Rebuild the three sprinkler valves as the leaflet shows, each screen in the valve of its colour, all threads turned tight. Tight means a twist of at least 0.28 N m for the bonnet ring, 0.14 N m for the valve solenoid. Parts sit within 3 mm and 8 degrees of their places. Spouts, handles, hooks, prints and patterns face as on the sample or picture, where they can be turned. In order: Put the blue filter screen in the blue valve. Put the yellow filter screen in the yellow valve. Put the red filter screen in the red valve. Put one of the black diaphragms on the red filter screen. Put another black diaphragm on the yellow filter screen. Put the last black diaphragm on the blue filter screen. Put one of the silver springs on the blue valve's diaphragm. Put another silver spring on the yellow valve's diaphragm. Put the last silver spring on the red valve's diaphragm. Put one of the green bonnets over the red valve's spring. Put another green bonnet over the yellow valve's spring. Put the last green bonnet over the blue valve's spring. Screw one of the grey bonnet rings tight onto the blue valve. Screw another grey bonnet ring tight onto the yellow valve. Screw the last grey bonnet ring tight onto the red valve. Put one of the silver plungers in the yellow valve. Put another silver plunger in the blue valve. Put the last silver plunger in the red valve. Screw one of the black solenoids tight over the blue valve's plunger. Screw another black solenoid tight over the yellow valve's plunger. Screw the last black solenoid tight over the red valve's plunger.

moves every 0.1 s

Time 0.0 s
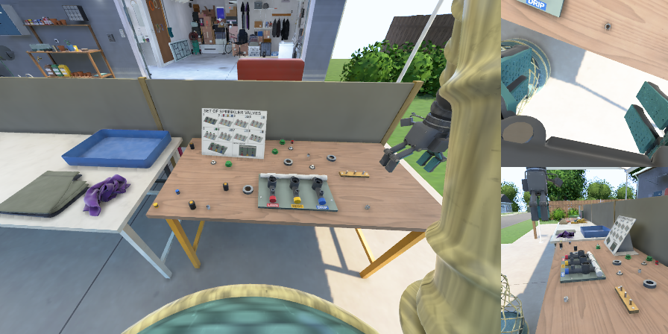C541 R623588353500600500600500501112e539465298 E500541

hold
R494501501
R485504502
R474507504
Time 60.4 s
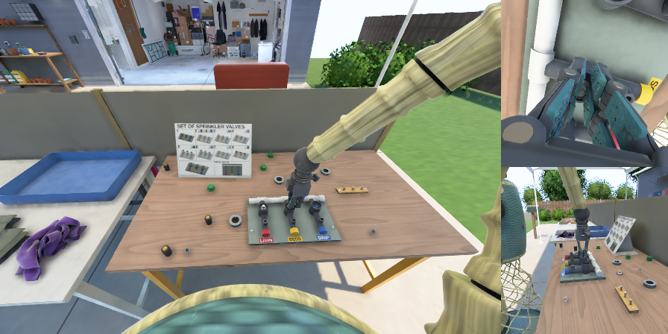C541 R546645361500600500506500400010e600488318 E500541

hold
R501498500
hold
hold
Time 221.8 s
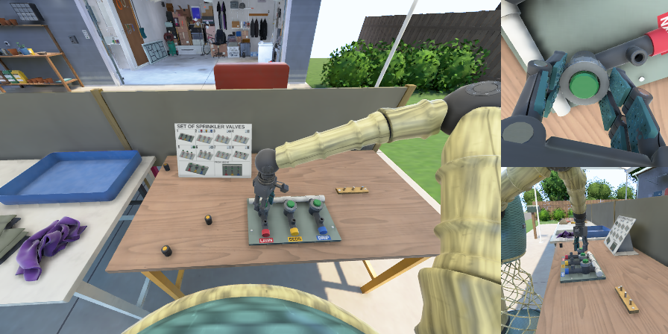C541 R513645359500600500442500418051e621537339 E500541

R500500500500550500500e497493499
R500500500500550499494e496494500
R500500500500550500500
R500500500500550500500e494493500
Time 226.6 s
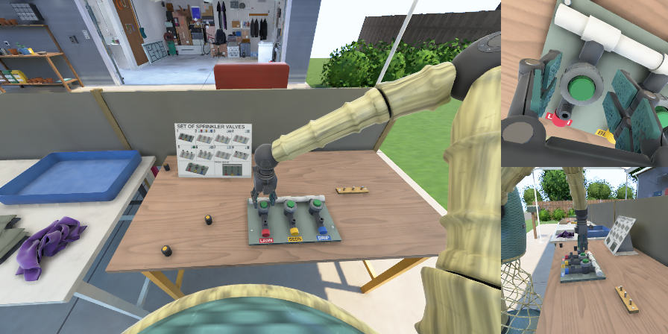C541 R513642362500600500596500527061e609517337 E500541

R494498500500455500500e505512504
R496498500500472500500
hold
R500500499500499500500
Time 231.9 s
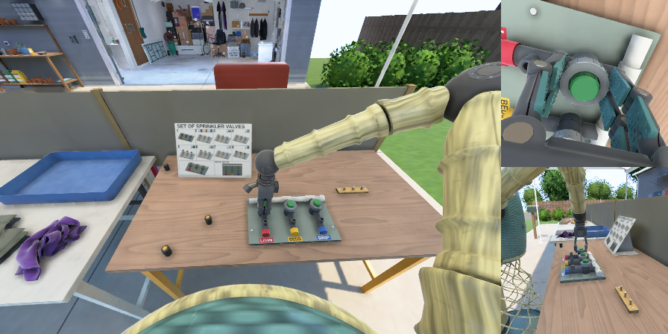C541 R513646359500600500510500599051e616528339 E500541

R500500500500552500500e495491499
R500500500500552500500
R500500500499552500500e494490499
R500500500499552500500e494490499
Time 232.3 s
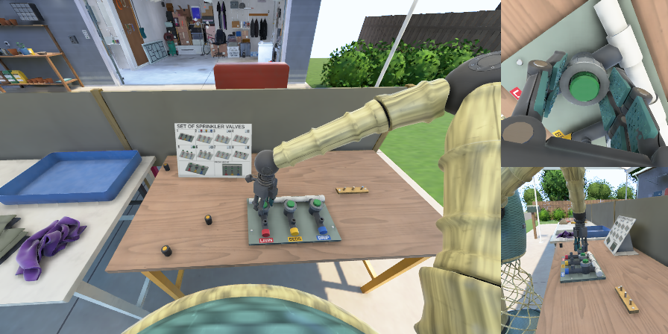C541 R513646359500600500578500563051e613524339 E500541

R500500500500553500500e494490498
R500500500500553500500
R500500500500552501500e492488497
R500500500500552501500e493487497
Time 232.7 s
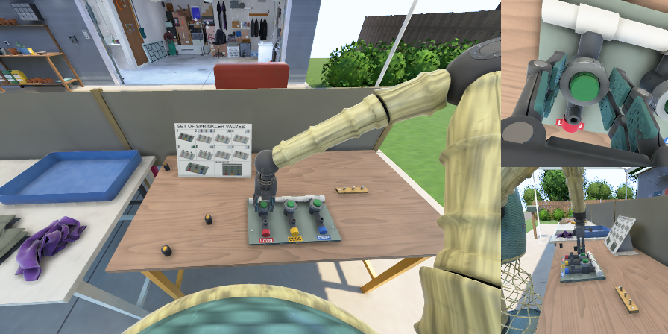C541 R513646359500600500599500489051e609518338 E500541

R500500500500552501500e491488498
R500500500500552500500e490488498
R500500500500553500500
R500500500500553501500e487483495
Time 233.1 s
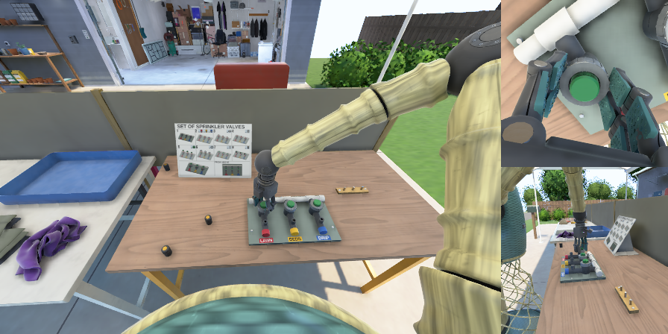C541 R513647359500600500569500428051e604513337 E500541

R500500500500552500500e486484496
R500500500500549500500e485484496
R500500500500533500500
hold
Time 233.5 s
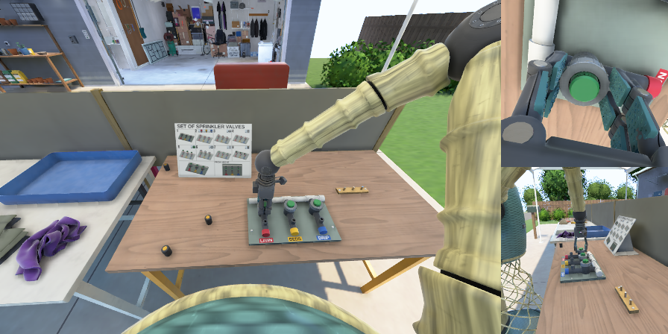C541 R513647359500600500499500400051e598506335 E500541

R500499500500502500500
hold
R500499500500500500510
R500499500500498500500
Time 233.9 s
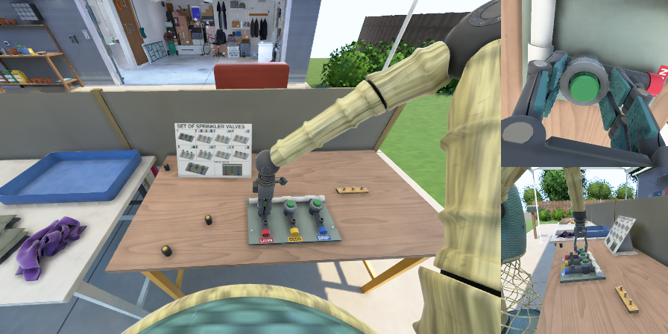C541 R513646359500600500497500400052e598506335 E500541

R500500500500494500500
R500500500500477500500e510510503
R500500500500459500500e516516504
R500500500500450500500e517518504
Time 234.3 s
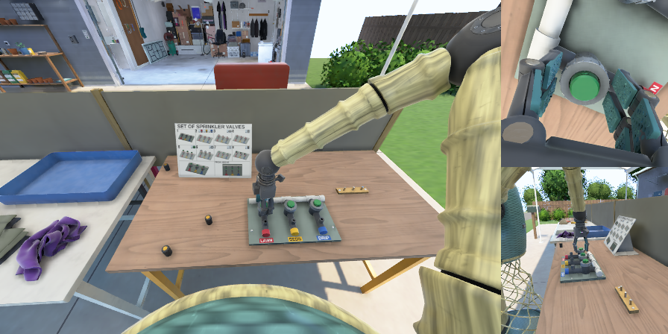C541 R513646359500600500531500405061e601510336 E500541

R499501500500448500500e515517504
R499500500500448500500e514516503
R500500500500448500500e513515503
R500500500500448500500e512514503
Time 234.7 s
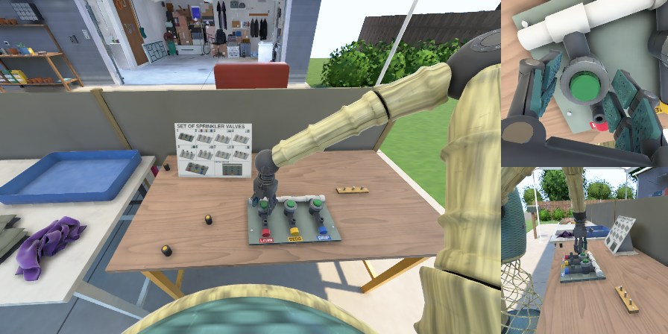C541 R513646359500600500589500455061e608517337 E500541

R500501499500448500500
R499500500500448500500e510512502
R500500500500448500500
R500500500500448500500e509513502
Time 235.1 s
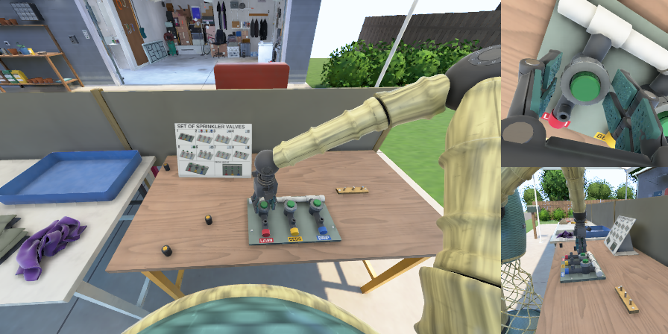C541 R513646359500600500595500532061e611522338 E500541

R500500500500448500500
R499500500500448501500e508511501
R500500500500448500500e508511501
R500500500501448500500
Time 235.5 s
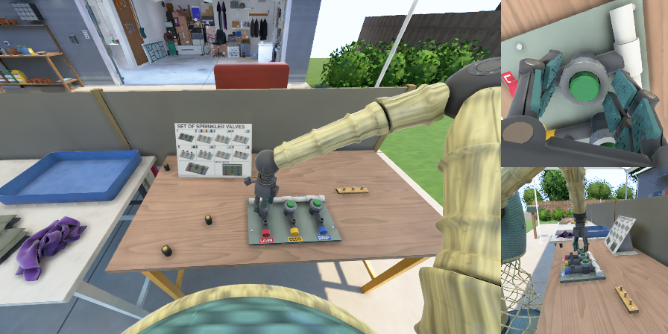C541 R513646359500600500544500590061e615527339 E500541

R499500500500448500500e506511502
R500500500500448500500
R501501500500448500500e506509501
R500500500500448500500
